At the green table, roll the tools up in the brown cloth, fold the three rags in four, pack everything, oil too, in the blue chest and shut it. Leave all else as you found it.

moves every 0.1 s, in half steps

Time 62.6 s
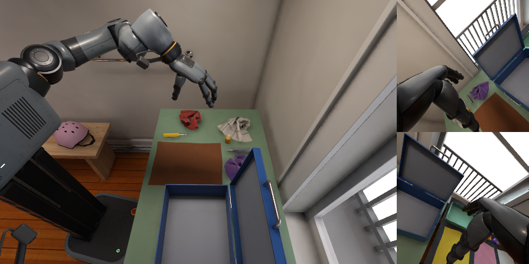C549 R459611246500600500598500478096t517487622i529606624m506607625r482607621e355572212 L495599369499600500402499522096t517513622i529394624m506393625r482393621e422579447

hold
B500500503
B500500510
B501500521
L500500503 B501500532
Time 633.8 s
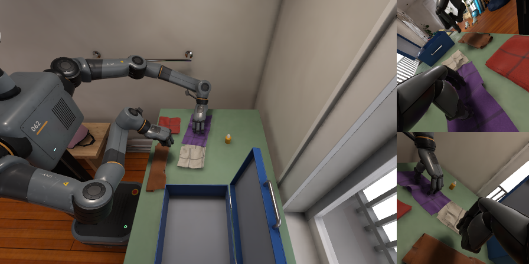C549 R460680388513599498599487492000t524544581i524548624m506544575r487540567e428627300 L495701433499600498517502599054t517489624i527418625m506418625r484418621e422626465

L500500500
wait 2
L500504500
L500506500
L500508500
L500508500
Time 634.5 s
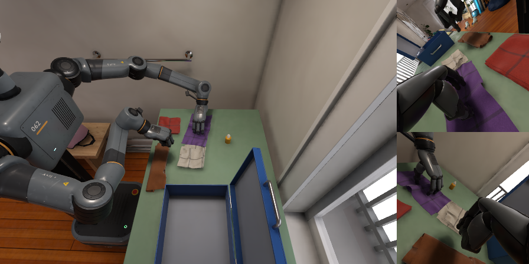C549 R460680388513599498599487492000t524544581i524548624m506544575r487540567e428627300 L495703433499600498517502599054t517489624i527418625m506418625r484418621e422627464

L499510498
L499510498
hold
hold
L500510503i500499500
Lt499499500
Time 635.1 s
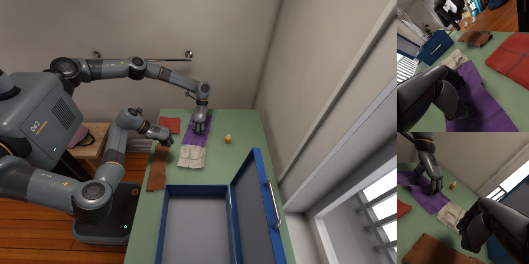C549 R460680388513599498599486492000t524544581i524548624m506544575r487540567e428627300 L495703432500600498517502599055t517489624i527418625m506418625r484418621e422627464

hold
hold
Lt499499500
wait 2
L500510500500502500500i500500499m500499500
hold
L500508500501500502500
hold
L498510501500500500500i500500501
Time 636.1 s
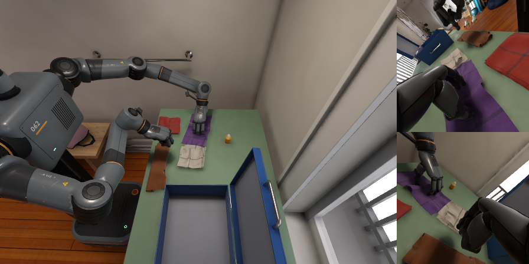C549 R460680388513599498599487492000t524544581i524548624m506544575r487540567e428627300 L495703432500600499517501599055t517489624i527418624m506417624r484418621e423626464

hold
hold
L500510500
hold
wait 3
Lt500495500i500505500m500505500r500505500
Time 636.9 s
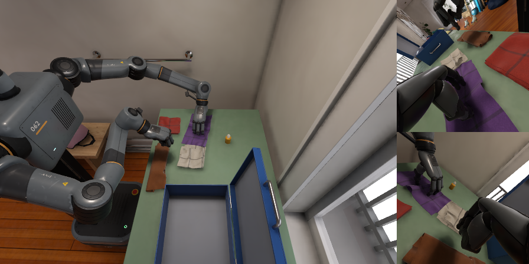C549 R460680388513599498599486492000t524544581i524548624m506544575r487540567e428627300 L495703432500600499517501599055t517489624i527418625m506417624r484418621e423627464

hold
Lm500505500r500505500
Lt500495500i500505500m500505500r500505500
Li500505500m500505500r500505500
Lt500495500i500505500m500505500r500505500
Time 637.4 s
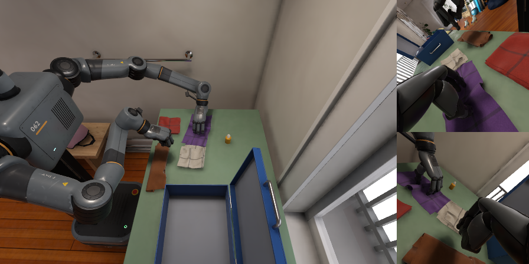C549 R460680388513599498599486492000t524544581i524548624m506544575r487540567e428627300 L495703432500600499517501599045t516485624i526423625m506425625r485426621e423627464

Li499506500m500505500r500505500
Lt500495500m500505500r500505500
Lt501495500i499506500m500505500r500506500
Lt501495500i499506500m500505500r500506500
Lt501494500i499506500m500505500r500506500
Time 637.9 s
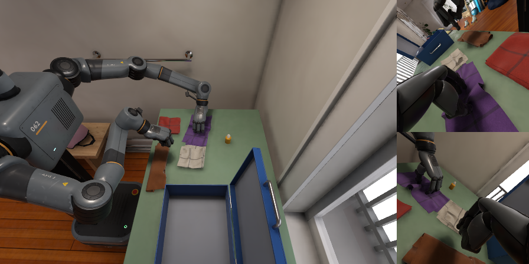C549 R460680388513599498599486492000t524544581i524548624m506544575r487540567e428627300 L495703432500600499517501599034t517481624i526430625m506433625r486435621e423626464

Lt500494500i499507500m500505500r501506500
Lt500494500i499507500m500505500r501506500
L498510504t500494500i499507500m500505500r501506500
Lt500493500i499508499m500505500r501506500
Lt500493500i499508499m500505500r501506500
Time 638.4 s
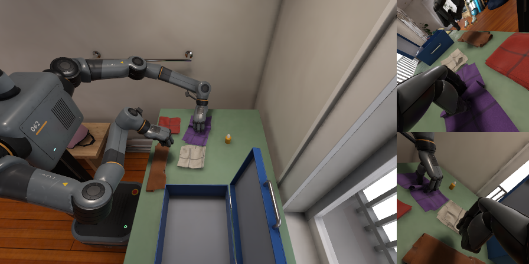C549 R460680388513599498599487492000t524544581i524548624m506544575r487540567e428627300 L495703432500600499517501599018t516474624i525439625m506441625r487444621e423626464

L498510501t501493500i499507500m500505500r501506500
Lt501492500i499506500m500505500r501506499
Lt501492500i499506500m500505500r500505499
L498510501t500492499i499507499m500506500
Lt500491499i499507499m500506500
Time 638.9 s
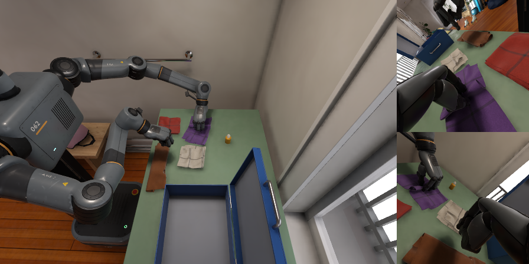C549 R460680388513599498599487492000t524544581i524548624m506544575r487540567e428627300 L495703432500600499517501599003t516468625i524447625m506448625r487452621e422626464

Lt500494499i500503499m500501499
Lt501487497i499507498m500503498
Lt502479494i499510496m500506497
Lt503476492i499512495m500507497
hold
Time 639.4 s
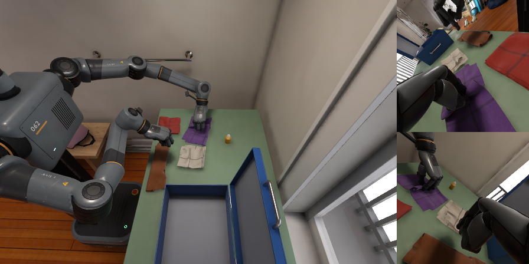C549 R460680388513599498599486492000t524544581i524548624m506544575r487540567e428627300 L495703433500600499517500599001t516466625i524449625m506448625r487452621e422626465

hold
hold
hold
L497508500
L497510500
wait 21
L500502500
hold
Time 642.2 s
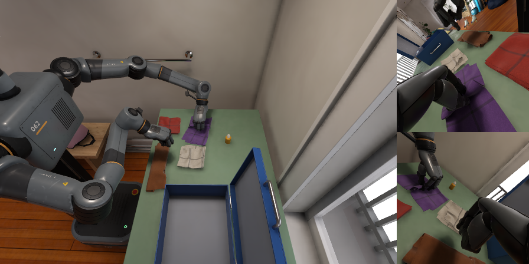C549 R460680388513599498599487492000t524544581i524548624m506544575r487540567e428627300 L495702433500600499517501599000t516466625i524449625m506448625r487452621e422626465

L498496501
L498488501
L498482501
L498480501
L500480503503498500500
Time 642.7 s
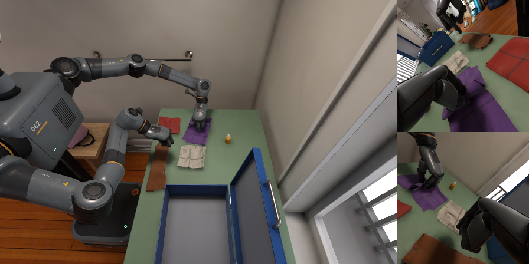C549 R460680388513599498599487492000t524544581i524548624m506544575r487540567e428627300 L495699433500600500517500599000t516466625i524449625m506448625r487452621e422624466

L500482503
L500482500
L500480500
L500484500
L498490501
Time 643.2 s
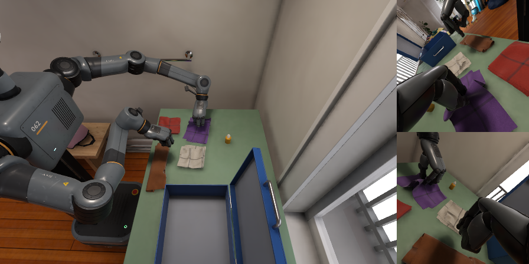C549 R460680388513599498599487492000t524544581i524548624m506544575r487540567e428627300 L495694433500600501516499599000t516466625i524449625m506448625r487452621e421621468

hold
hold
L500500500
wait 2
L501494502
L500488503500498500500
L499478506
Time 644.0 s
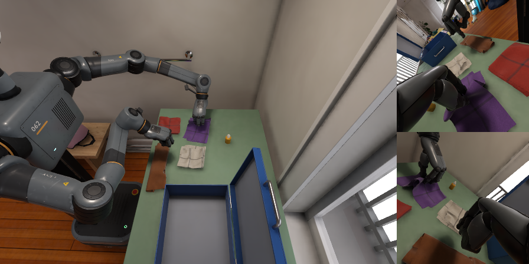C549 R460680388513599498599487492000t524544581i524548624m506544575r487540567e428627300 L495693434500600501516499599000t516466625i524449625m506448625r487452621e421620469

L499470508502498499500
L500464513503498500500
L500462516503498500500
L500462518503496500500
L499464521504496499500
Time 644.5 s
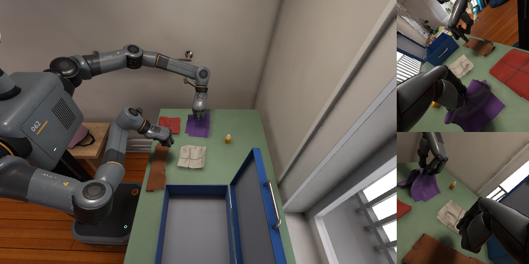C549 R460680388513599498599487492000t524544581i524548624m506544575r487540567e428627300 L495684438500600503513497599000t516466625i524449625m506448625r487452621e419615472

L499468521504498499500
L501470523504498499500
L499474524506496501500
L500476528506496501500
L500476531506496501500
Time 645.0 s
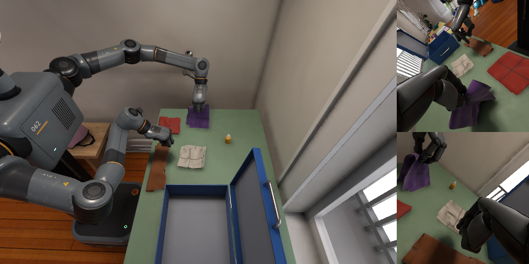C549 R460680388513599498599487492000t524544581i524548624m506544575r487540567e428627300 L495676444501600508510492599000t516466625i524449625m506448625r487452621e417610475

L500478534507498499500
L497480537507498499500
L498482538507496499500
L499484537509496498500
L500488531507498499500
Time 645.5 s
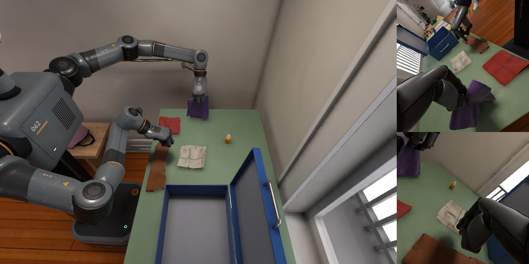C549 R460680388513599498599487492000t524544581i524548624m506544575r487540567e428627300 L495671454501599514507486599000t516466625i524449625m506448625r487452621e415607477

L498492523506498501500
L500496516
L501498507503500500500
hold
hold
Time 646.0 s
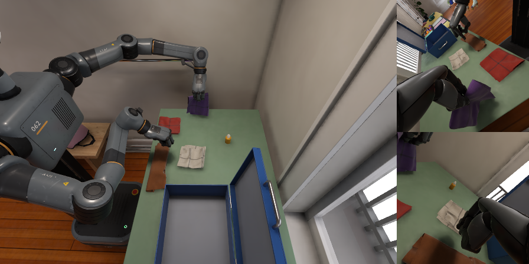C549 R460680388513599498599487492000t524544581i524548624m506544575r487540567e428627300 L495670458501598517507483598000t516466625i524449625m506448625r487452621e415606477

hold
hold
hold
hold
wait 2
L499502498
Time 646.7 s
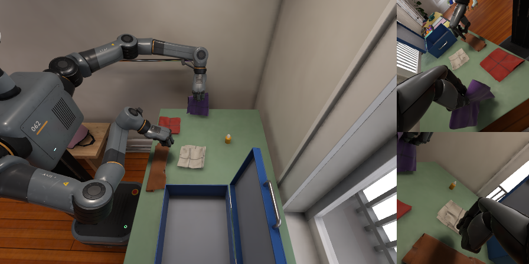C549 R460680388513599498599487492000t524544581i524548624m506544575r487540567e428627300 L495670458501598517507483598000t516466625i524449625m506448625r487452621e415606477

L498504494502500499500
L500506490504500499500
L498510486507500499500
L499514480510500500500
L498516476513500500500
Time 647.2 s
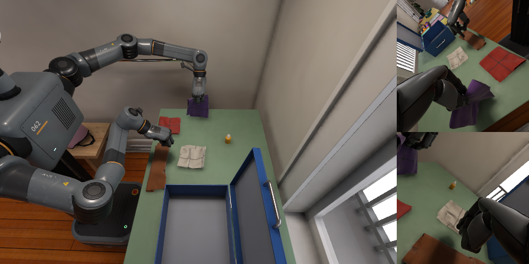C549 R460680388513599498599487492000t524544581i524548624m506544575r487540567e428627300 L495672455501597522507478597000t516466625i524449625m506448625r487452621e415606477

L498520473514500498500
L499522470513500497500
L499522467512500498500
L499520467513500500500
L499520467513500500500
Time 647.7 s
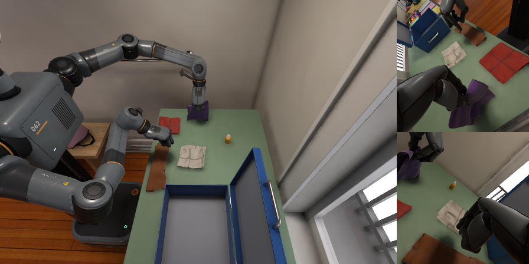C549 R460680388513599498599487492000t524544581i524548624m506544575r487540567e428627300 L494678448502594534506466594000t516466625i524449625m506448625r487452621e417605475

L500520466512500498500
L497522466510500500500
L497520466510500500500
L499520467509500498500
L499520467507500499500
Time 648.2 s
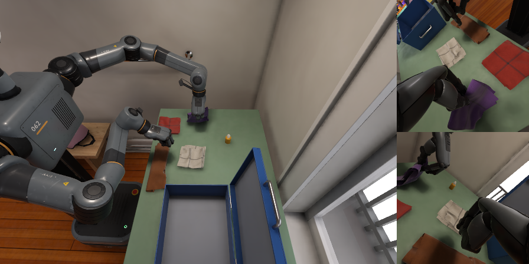C549 R460680388513599498599487492000t524544581i524548624m506544575r487540567e428627300 L494684439503590543506456590000t516466625i524450625m506448625r487452621e421605471

L499522467506500501500
L499522467506500501500
L500520469504500499500
L500520469506500498500
L499520467504500499500
